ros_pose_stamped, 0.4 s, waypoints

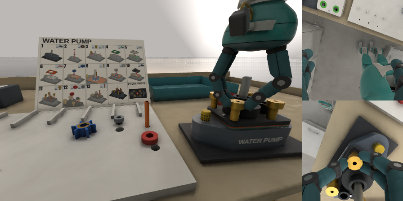R 309 -297 111, -1 0 -100, 97 24 -1, 16, tips 0 -16 144, 12 17 146, -12 18 146. L 344 275 398, 0 0 -100, 0 -100 0, 126, tips 0 75 145, 12 -74 147, -12 -74 147. Base. Head -29 18. Camera 190 -45 185, 83 -45 -31, -48 -88 0
right_pose: {position: {x: 0.3091, y: -0.2971, z: 0.1108}, orientation: {x: -0.616, y: -0.787, z: 0.004, w: 0.002}}
right_gripper: {position: 0.0164}
right_thumb: {thumb_x: 0.0000, thumb_y: -0.0156, thumb_z: 0.1443}
right_index: {index_x: 0.0115, index_y: 0.0175, index_z: 0.1461}
right_middle: {middle_x: -0.0115, middle_y: 0.0182, middle_z: 0.1460}
left_pose: {position: {x: 0.3439, y: 0.2749, z: 0.3980}, orientation: {x: 1.000, y: 0.001, z: 0.000, w: 0.000}}
left_gripper: {position: 0.1261}
left_thumb: {thumb_x: 0.0000, thumb_y: 0.0751, thumb_z: 0.1454}
left_index: {index_x: 0.0115, index_y: -0.0741, index_z: 0.1465}
left_middle: {middle_x: -0.0115, middle_y: -0.0741, middle_z: 0.1465}
base: {forward: 0.0000, left: 0.0000, turn_left: 0.000}
head: {pan: -0.499, tilt: 0.319}

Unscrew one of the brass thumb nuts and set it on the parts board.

right_pose: {position: {x: 0.3094, y: -0.2970, z: 0.1108}, orientation: {x: -0.182, y: -0.983, z: 0.004, w: 0.003}}
right_gripper: {position: 0.0010}
right_thumb: {thumb_x: 0.0000, thumb_y: -0.0016, thumb_z: 0.1383}
right_index: {index_x: 0.0115, index_y: 0.0058, index_z: 0.1422}
right_middle: {middle_x: -0.0115, middle_y: 0.0062, middle_z: 0.1419}
left_pose: {position: {x: 0.3437, y: 0.2754, z: 0.3977}, orientation: {x: 1.000, y: 0.001, z: 0.000, w: 0.000}}
base: {forward: 0.0001, left: 0.0000, turn_left: 0.000}
head: {pan: -0.496, tilt: 0.317}
